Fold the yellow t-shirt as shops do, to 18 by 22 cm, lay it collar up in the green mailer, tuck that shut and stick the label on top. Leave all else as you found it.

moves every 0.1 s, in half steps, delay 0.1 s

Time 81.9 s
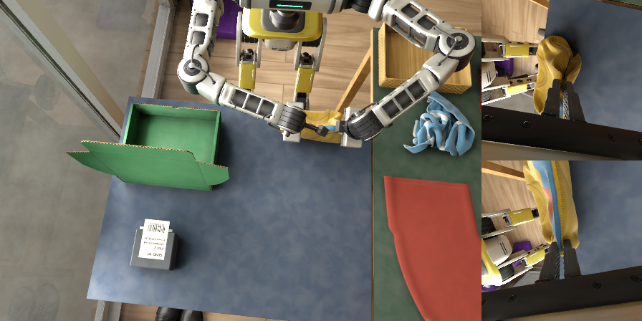C573 R542775362517593532491533406007e469726379 L578774359498594533491533406007e634708386

R497532467496500501500 L496532465496500499500
R499532466496500501500e516504498 L496532465
R497530467496500501500 L497532467496500501500
R496530465494500502500 L497530467496500501500
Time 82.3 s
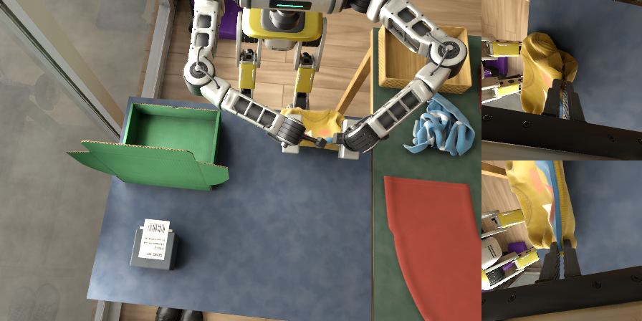C573 R541781355516594530491531405007e472728379 L578781351498595531491531405007e630711383

R497532467 L497530467494500500500
R499530466494500500500 L497530467494500500500
R499532466494500500500 L497532467494500500500
R497532467492500503500 L497532467494500500500
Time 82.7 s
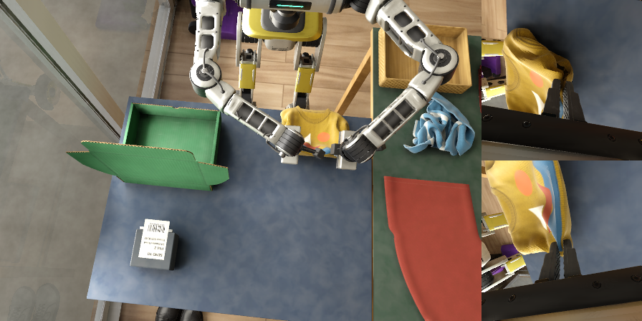C573 R541788348515595526492528404007e476730379 L577787344497596528491527404007e627714380

R497532467492500503500 L497532467494500500500
R497530467492500503500 L497530467494500500500
R497530467494500502500 L496528465492500501500
R498526469494500500500 L498526469
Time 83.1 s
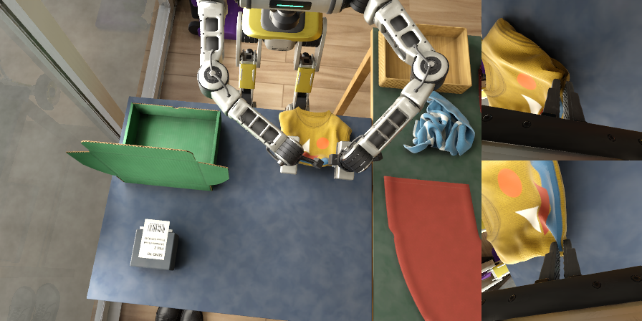C573 R540795341513597522491523403007e481733379 L576794337497597523491523403007e622718377

R499522473494500500500 L497522473494500502500
R497518480 L497518480494500502500
R499512485496500501500 L499512485
R499506492 L499506492
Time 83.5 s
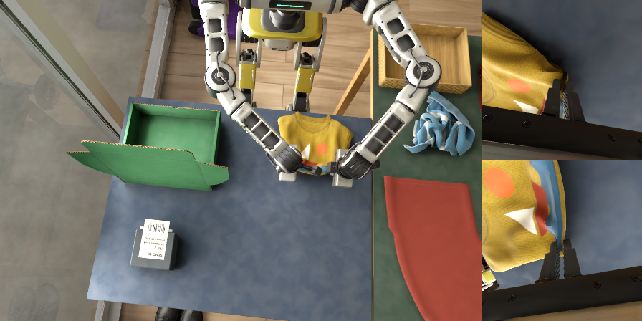C573 R539799336513597519491521403007e486735380 L576799332496598520490519402007e619722376

hold
hold
hold
R499494496500498500533 L503494497499500498533
R496484495498496501534 L506486494497502499535
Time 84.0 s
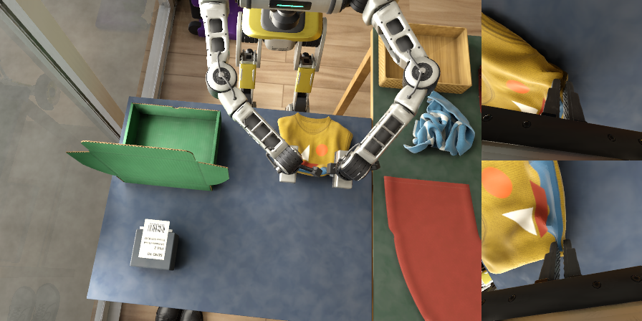C573 R539800335513598518491519402007e486735380 L576799332496598520490519402007e619722376

R495466498494504502500 L508468493496508501500
R492450503492514503500e460468495 L510452492495514504500
R491442505491520503500e458460494 L511442494492520503500
R492446507491524503500e459462497 L513446495491522503500
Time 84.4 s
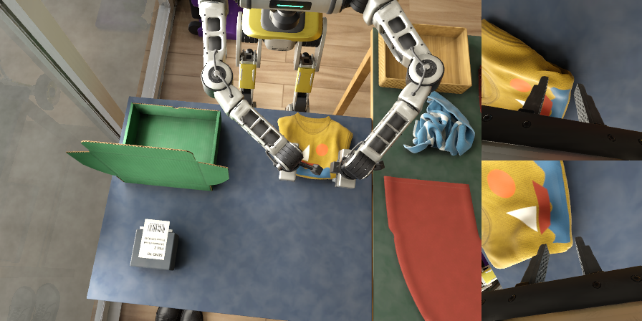C573 R538793335512598514488516402041e482731379 L577793330496598517485516403042e620719376

R493462511493528505500 L516462503492526503500
R495478517495532504503 L514478510494530502503
R498490524498532505500 L515490520496532501500
R499490528498532505500 L517490526494532500500
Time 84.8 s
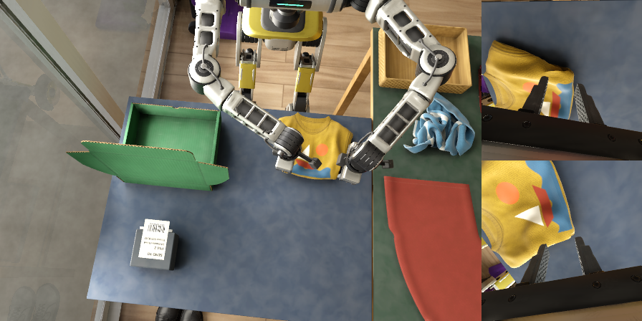C573 R537785337511599506468509406041e475725379 L580785331497599512466510406045e625714379

R499490534496532506500 L520490533494532500500
R499492539495532504500 L520490538494532500500
R500492542497534503500e480482503 L519492542496532501500e522496514
R501494544498534505500e486480503 L518494547496532501500e539490533
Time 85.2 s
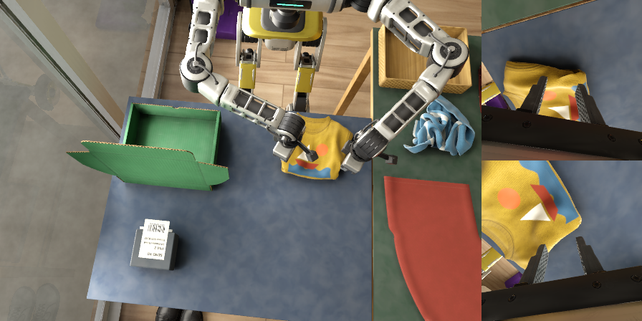C573 R537783344508600501446505416044e469723379 L584782337499600508445506417045e633712384

R501494546498532505500 L517496549494532502500
R502494548498532505500 L515496550494532500500
R502498548498532505500 L512498547496532499500
R503500545496532506500 L511498545496530499500
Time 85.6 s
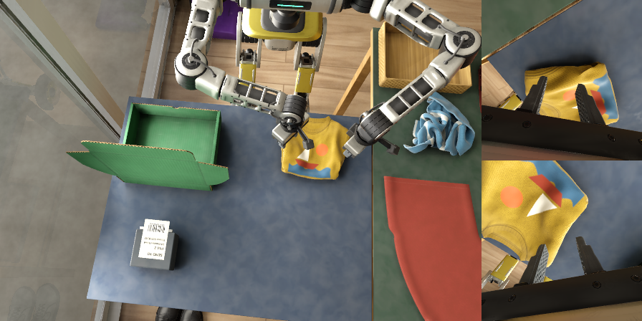C573 R537781354504600496427501431044e467720380 L588781347500600504427503432045e641711391

R503498544495532504500 L510498541494530500500
R504498541494532502500 L507500538494532500497
R503502539493532498500 L504502535491532499500
R505504539492532496497e498492501 L503504533489530498500
